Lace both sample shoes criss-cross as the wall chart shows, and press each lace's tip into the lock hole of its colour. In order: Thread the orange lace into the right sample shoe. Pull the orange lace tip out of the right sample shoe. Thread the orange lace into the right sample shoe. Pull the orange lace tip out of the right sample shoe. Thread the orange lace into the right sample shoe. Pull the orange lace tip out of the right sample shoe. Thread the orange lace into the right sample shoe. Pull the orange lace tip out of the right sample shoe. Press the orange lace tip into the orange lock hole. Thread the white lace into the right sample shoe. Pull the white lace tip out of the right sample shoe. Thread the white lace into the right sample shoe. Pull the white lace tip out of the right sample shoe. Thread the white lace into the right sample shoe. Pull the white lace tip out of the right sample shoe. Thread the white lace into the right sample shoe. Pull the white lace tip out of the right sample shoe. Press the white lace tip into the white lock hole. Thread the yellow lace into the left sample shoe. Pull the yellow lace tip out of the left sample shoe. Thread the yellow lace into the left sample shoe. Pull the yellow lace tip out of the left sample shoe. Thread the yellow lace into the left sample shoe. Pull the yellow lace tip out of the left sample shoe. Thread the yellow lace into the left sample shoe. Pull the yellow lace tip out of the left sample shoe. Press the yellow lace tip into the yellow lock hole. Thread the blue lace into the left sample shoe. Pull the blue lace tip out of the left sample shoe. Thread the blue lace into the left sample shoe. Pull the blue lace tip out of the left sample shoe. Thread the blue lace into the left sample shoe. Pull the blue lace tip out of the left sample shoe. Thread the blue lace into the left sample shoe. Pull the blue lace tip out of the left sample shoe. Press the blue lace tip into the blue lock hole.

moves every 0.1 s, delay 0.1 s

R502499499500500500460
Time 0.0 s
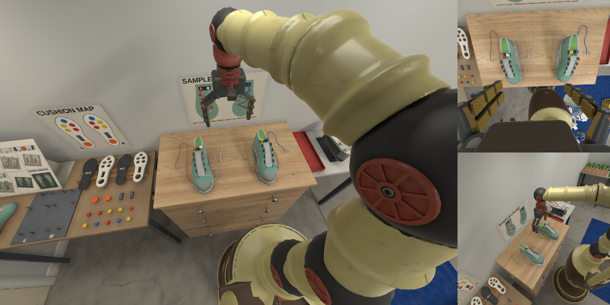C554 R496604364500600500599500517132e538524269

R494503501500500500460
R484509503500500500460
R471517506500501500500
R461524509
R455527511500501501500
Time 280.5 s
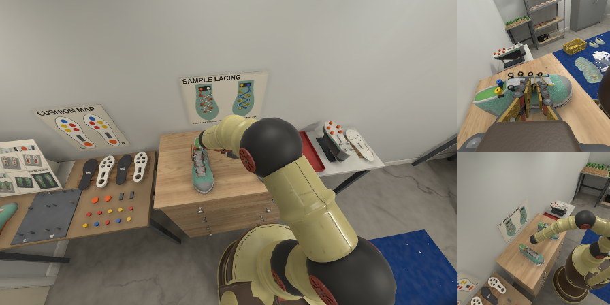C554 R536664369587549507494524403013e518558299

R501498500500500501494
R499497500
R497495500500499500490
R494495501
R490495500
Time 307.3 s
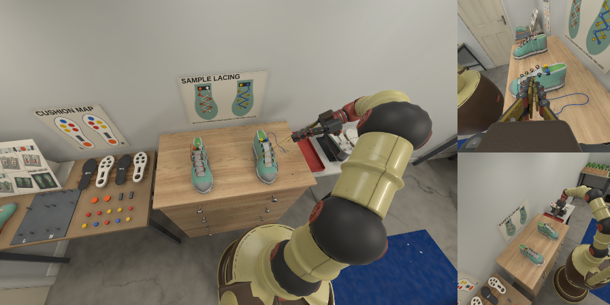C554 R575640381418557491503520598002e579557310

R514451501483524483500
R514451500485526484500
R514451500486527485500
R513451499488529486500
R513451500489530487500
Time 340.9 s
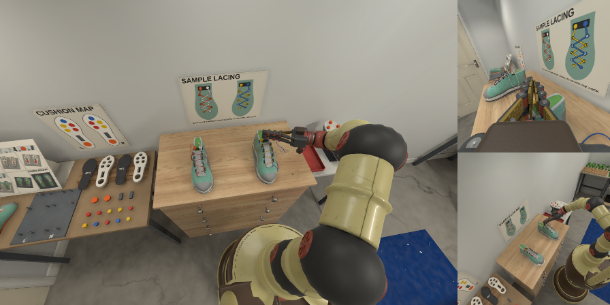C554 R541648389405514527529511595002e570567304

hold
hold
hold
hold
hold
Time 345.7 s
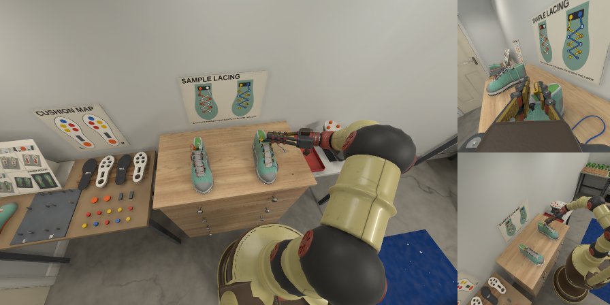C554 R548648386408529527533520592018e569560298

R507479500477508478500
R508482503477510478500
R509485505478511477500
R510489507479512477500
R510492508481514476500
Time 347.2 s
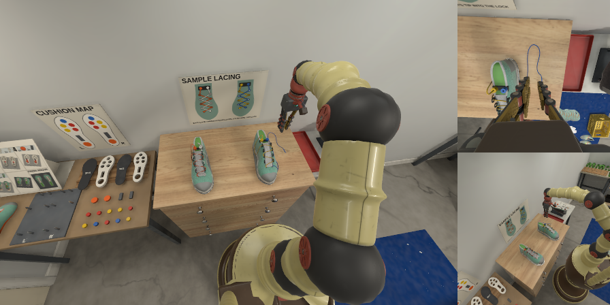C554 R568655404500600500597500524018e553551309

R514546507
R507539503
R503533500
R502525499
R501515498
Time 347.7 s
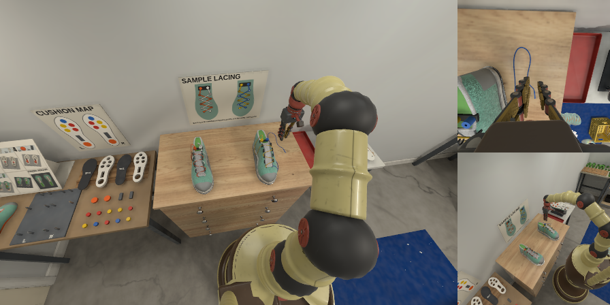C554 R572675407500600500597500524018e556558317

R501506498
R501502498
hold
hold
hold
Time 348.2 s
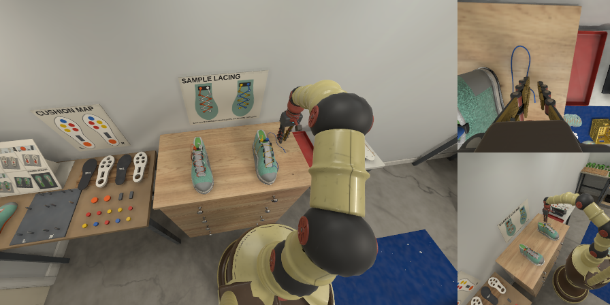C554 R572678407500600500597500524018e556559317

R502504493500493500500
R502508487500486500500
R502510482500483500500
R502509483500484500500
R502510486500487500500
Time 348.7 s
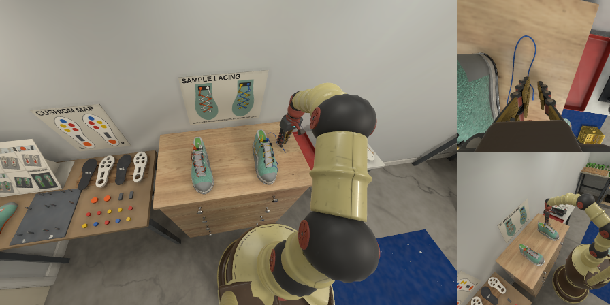C554 R573682401500600500590500543018e556558314

R502509490500490500500
R501508495500494500500
R501508497
hold
hold
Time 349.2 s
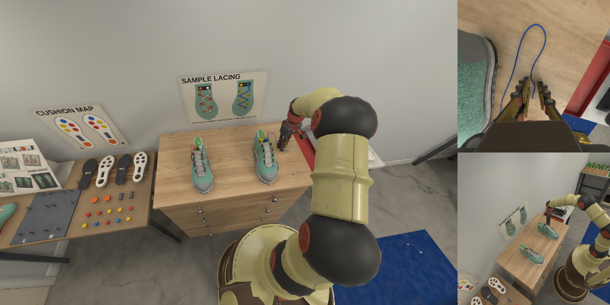C554 R573686399500600500585500552018e556559314

R501504499500500500491
R501504499500500500491
R501504499500500500491e497505497
Re498504499
hold
R501503499500500500492
R502503499500501500490
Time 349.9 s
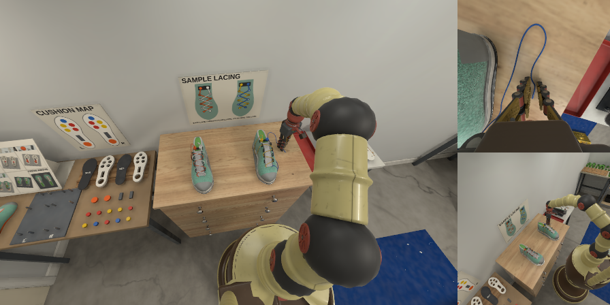C554 R573686399500600500585500552008e556559314

hold
hold
hold
hold
hold
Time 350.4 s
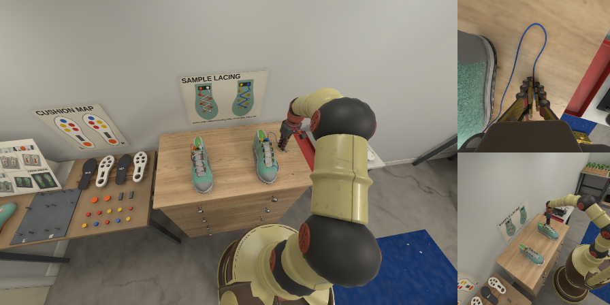C554 R573686399500600500586500552002e556560314

hold
hold
R501491498501501500500
R500481495501505500500
R498475489503516499500
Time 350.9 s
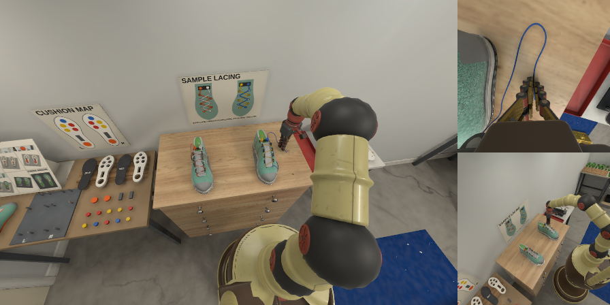C554 R573683398500600501587499549002e555557311

R496479481504526498500
R494482477505533498500
R494483476506535499500
R494484476506535500500
R494484476506534500500
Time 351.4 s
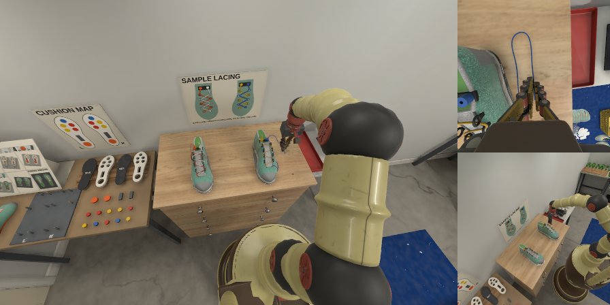C554 R569673388506599510600495496002e551549295

R494484476507534500500
R494485476507535501500
R495485476508535502500
R495486476508534503500
R494487476509534504500
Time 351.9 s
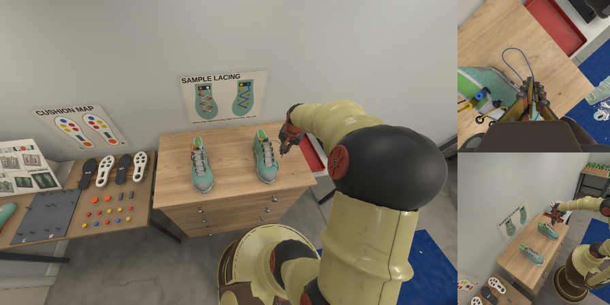C554 R566666376512598518579501439002e546543276

R494488476509534504500
R494488476510534504500
R494488476510534505500
R494488476511533506500
R494489478510532506500
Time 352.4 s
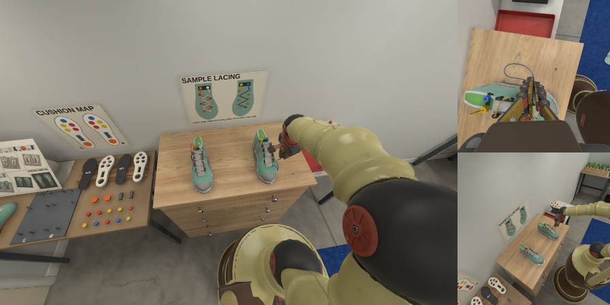C554 R562660364519594527530521407002e543542256

R487494484508526505500
R481500492506518504500
R479506500503509503500
R481508505
R488506505
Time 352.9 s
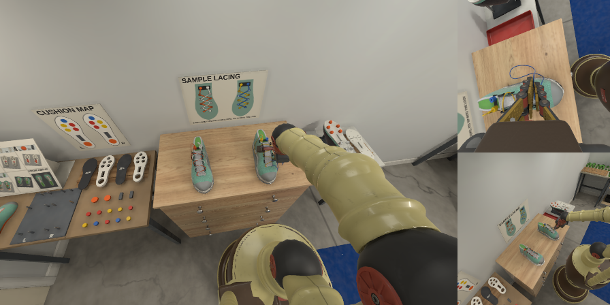C554 R553660361522593531502531405002e543544250

R494503503
hold
hold
R501499499
hold
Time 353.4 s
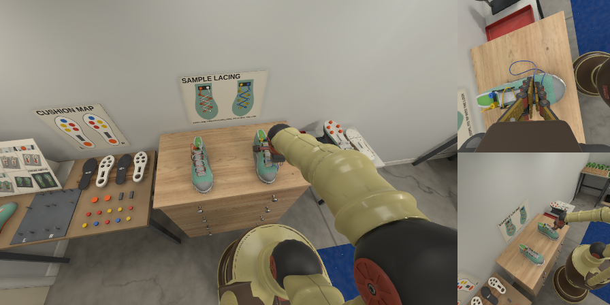C554 R551661361521593531502531405002e543544251

Re500509496
hold
R501500501
hold
hold
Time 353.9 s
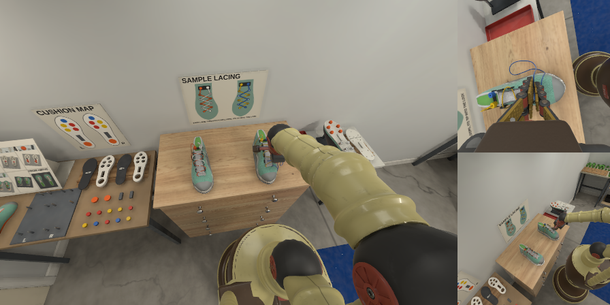C554 R551661361521593531502531405002e543545250

R501501501
R500504502
R499504502
R498502501
R497500500
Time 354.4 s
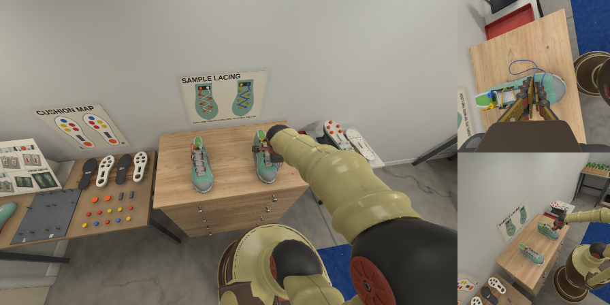C554 R551662362521593531502531405002e543546251

R497501500
R497501500
R497501500
R496500501
R496500501
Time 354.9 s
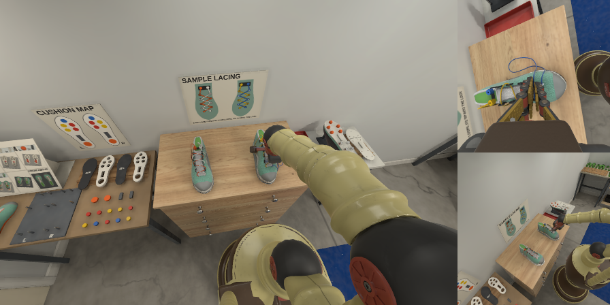C554 R548663362521593531502531405002e544546252

R496501501
R497501500
R497501500
R497500500
R498500501
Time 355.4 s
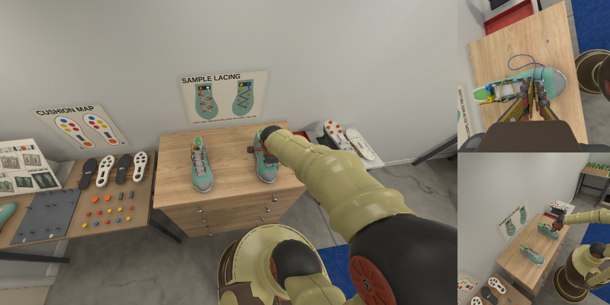C554 R546664362521593531502531405002e544546252

hold
hold
hold
hold
hold
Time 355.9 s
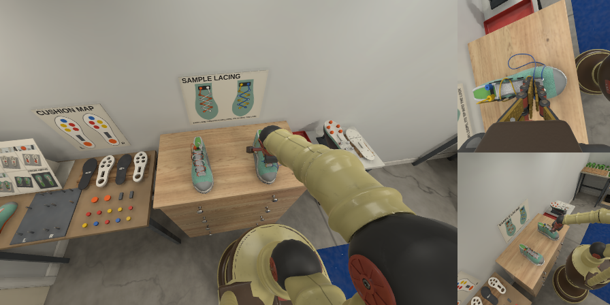C554 R545664362521593531502531405002e544546253

R501500501
hold
hold
hold
hold
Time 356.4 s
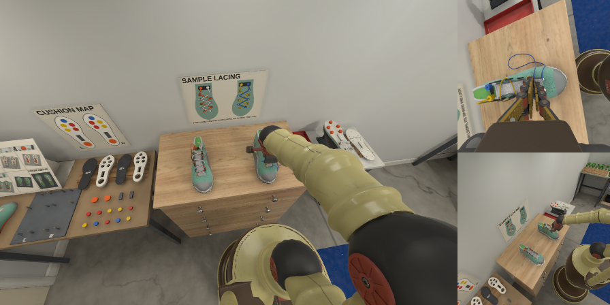C554 R545664362521593531502531405002e544546253

hold
hold
hold
hold
R501499500500500500515
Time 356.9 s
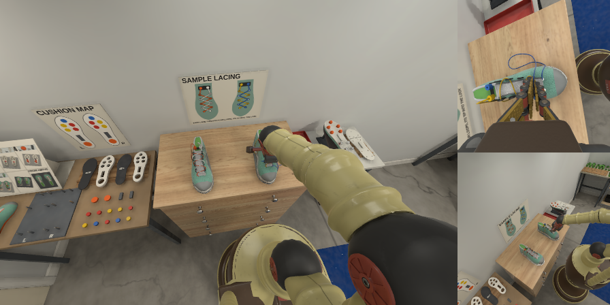C554 R545664362521593531502531405002e544546253

R501499500500500500510
hold
hold
Re500505499
hold
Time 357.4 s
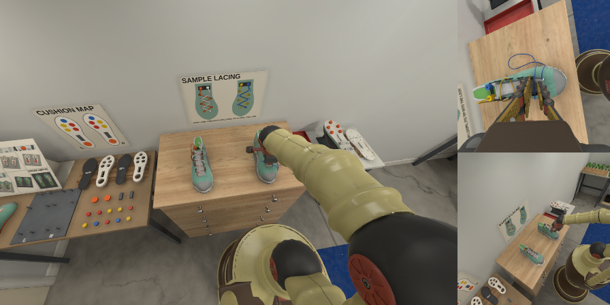C554 R545664362521593531502531405013e544546253

R499497500500500499500
R496489497500500495500
R491484496500500488500
R487488498499501477500
R486495501499501470500
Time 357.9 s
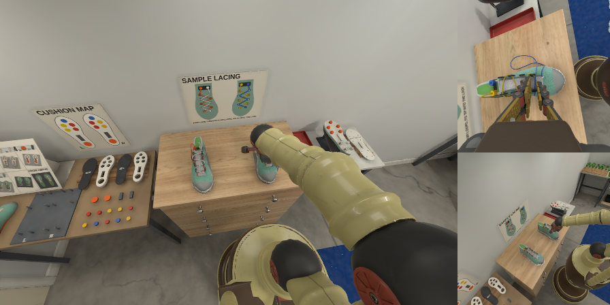C554 R542659361537588530507530405012e544547254

R486498504500501470500
R488499504500501476500
R493501502500501485500
R498501500
hold
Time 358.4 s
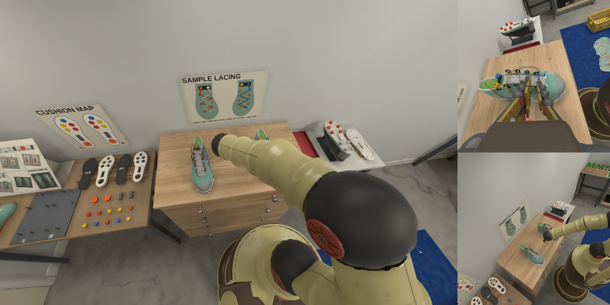C554 R537659361566570529515526405012e537551268

R502500498500500500500
hold
hold
hold
hold
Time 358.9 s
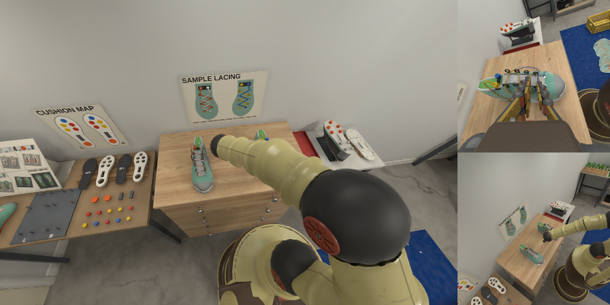C554 R536659361566569529515526405012e536551268

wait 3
R501499499
hold
hold
R500502499504502496500
R498506499507505491500
R496509499508506489500
R496510500509506489500
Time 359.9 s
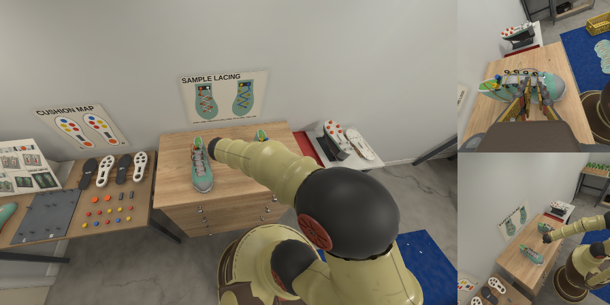C554 R535660361572562530513531406012e532554274

R497509499509506489500
R498508499509505489500
R501507500507504492500
R504506500504502496500
R507504501
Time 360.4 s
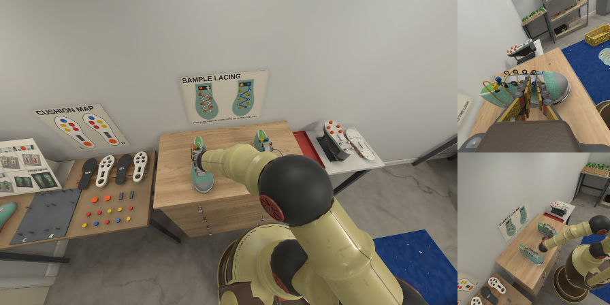C554 R534665361584545531511542410012e524562282

R508502501
hold
hold
R502499499500500500488
R501499499
R499497499
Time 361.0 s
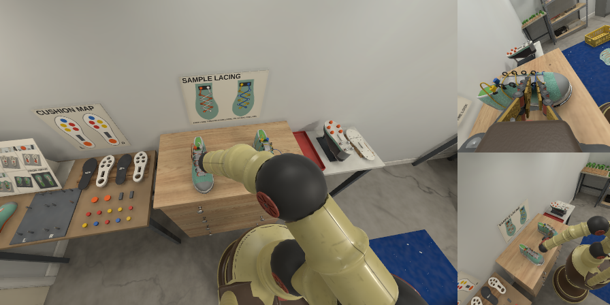C554 R536666361584544531511542410012e524562282

R497496500
R493496500
R490498500
R486498500
R485498500
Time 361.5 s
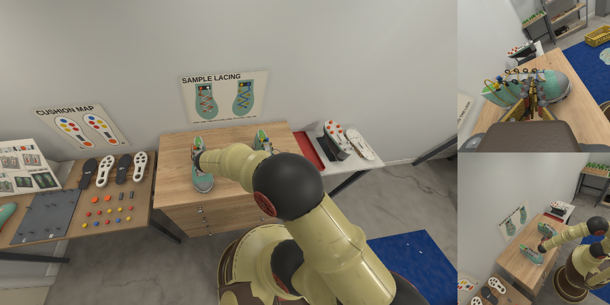C554 R531665362584544531511542410000e522562283

R490498499
hold
hold
R502499499
R502498499500500501514
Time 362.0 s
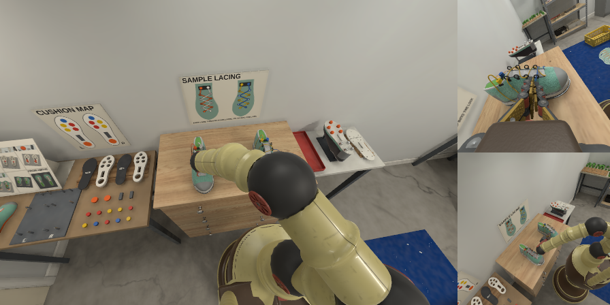C554 R528665362584544531511542410000e521562283

R506495499497498504512
R511491499493495508500
R514488498491494511500e526483477
R515488497491494512500e526485475
R514489498491494512500
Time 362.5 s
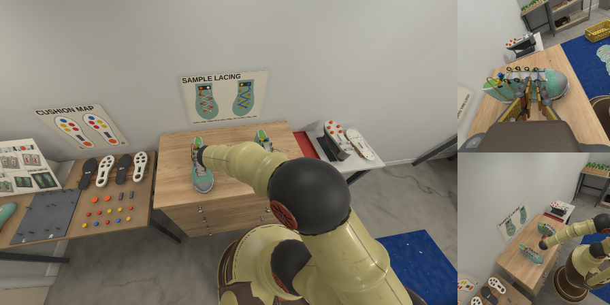C554 R533661361575558531513533407012e531556274

R512490499492494511500
R508493500494496507500
R505497500496498504500
hold
hold
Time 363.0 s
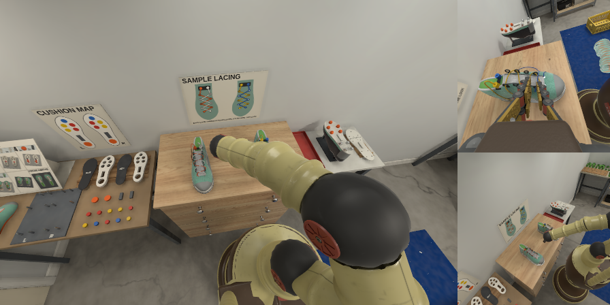C554 R536659361566570530515526405012e537552268

hold
hold
hold
R499504500500504495500
R496510501500509491500
R494514502500511489500
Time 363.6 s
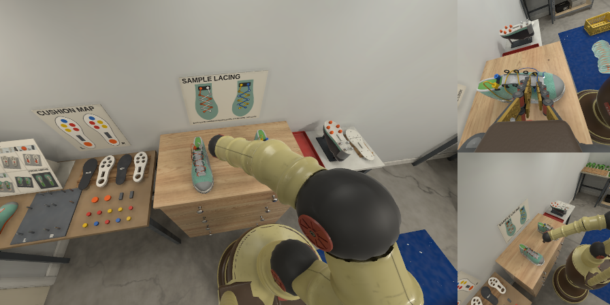C554 R535661362571565525511525404012e532554274

R494512503500510489500
R500509502500507492500
R505507501500504496500
R509504499
R508503499
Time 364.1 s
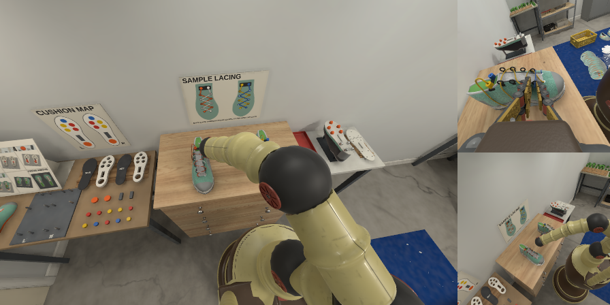C554 R535666362581556516503524403012e525560284

R505501500
hold
hold
R501500500
R500499499500500500494
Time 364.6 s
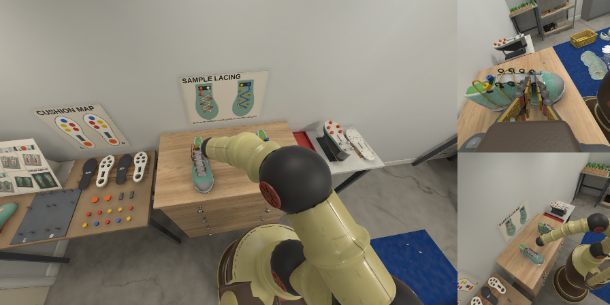C554 R536666362581557517503524403012e525560285

R501499499500500500488
hold
hold
R501499499
hold
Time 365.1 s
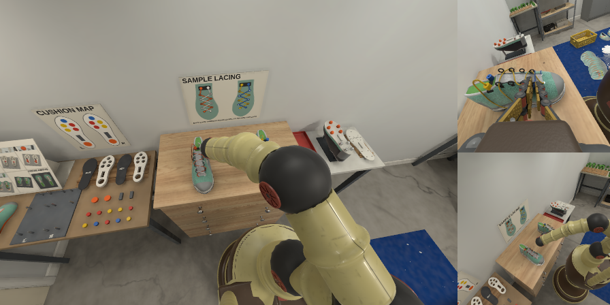C554 R536666362581556517503524403004e525560284

hold
hold
R501499500
R500498500
R498496500
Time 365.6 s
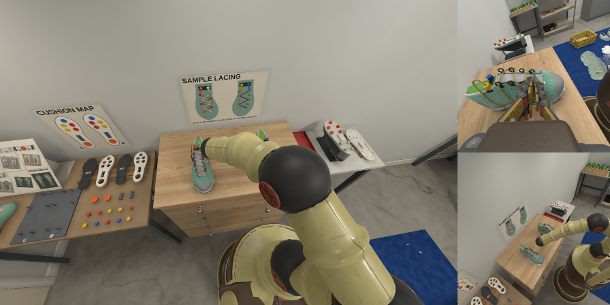C554 R535666362581556517503524403003e525560285

R494496499
R490497499
R486497499
R484496500
R489498500
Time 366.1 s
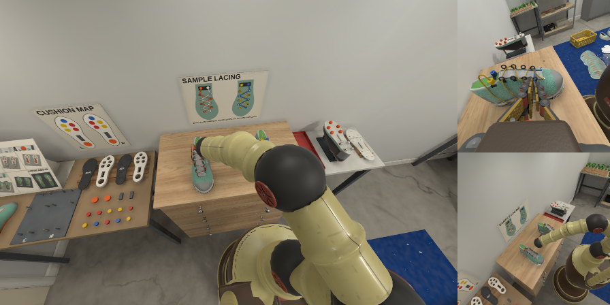C554 R529665362581556517503524403003e523560285

R497499499
hold
hold
hold
hold
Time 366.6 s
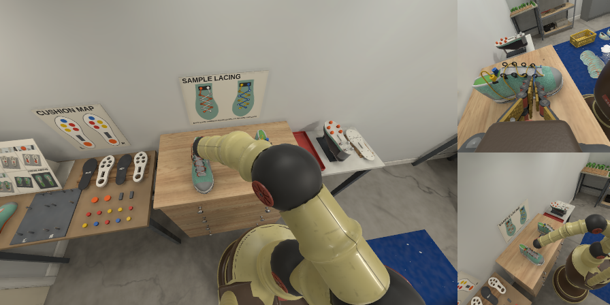C554 R528665362581557517503524403003e522560286

R492489499499495503500
R482477498497490505500
R477464495494486506500
R477457494489484506500
R477447495485481505500
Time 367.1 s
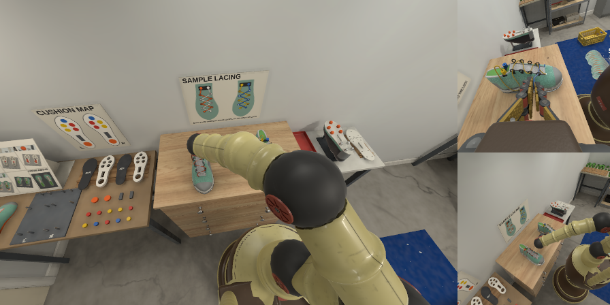C554 R520652361572564526520517403003e528552276

R478441496482479503500
R479437495481477502500
R479436495481476501500
R478435495482475501500
R478436494483474501500
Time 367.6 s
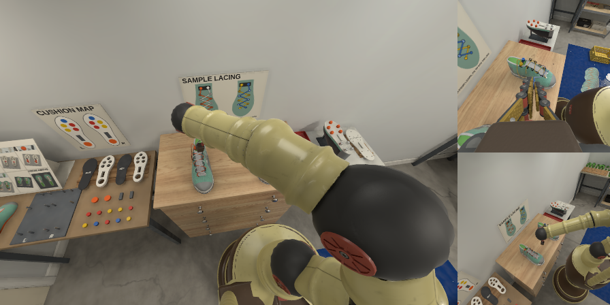C554 R508621358558576531558489419003e537541263

R479436494485473501500
R479436495486473501500e508490491
R479435495487473500500e505492495
R479435495488472500500
R479435495489471500500
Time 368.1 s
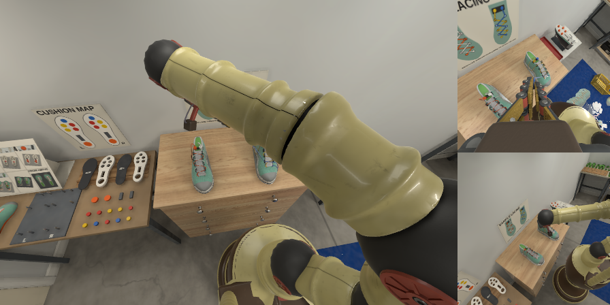C554 R496588355540584535588475460003e543535257

R479437495490471500500
R480441496492473499500
R483448498494475499500
R487464508496482499500
R492479519498489500500
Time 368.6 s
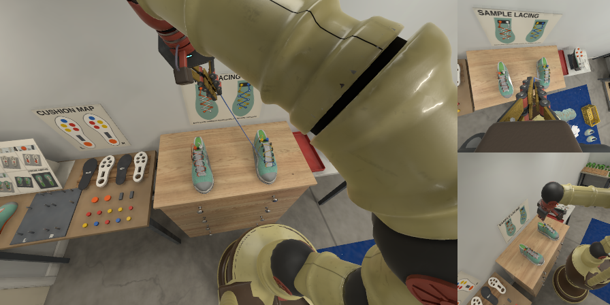C554 R486561354524589538596471506003e542530259

R495494529
R497502531500499500500
R502513528500500501500
R508523523500500502500
R516537517500499504500
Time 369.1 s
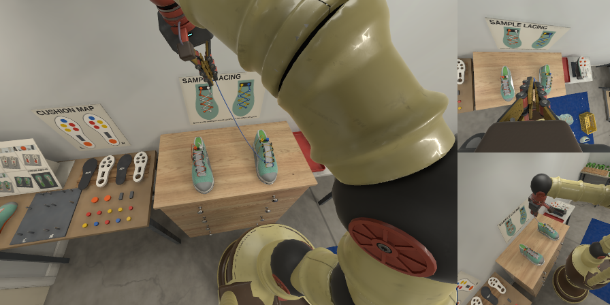C554 R485564367522590537596472510003e537531265

R522549512500499506500
R524557510500499507500
R524560510500499507500
R524562512499499507500
R524562513499499506500
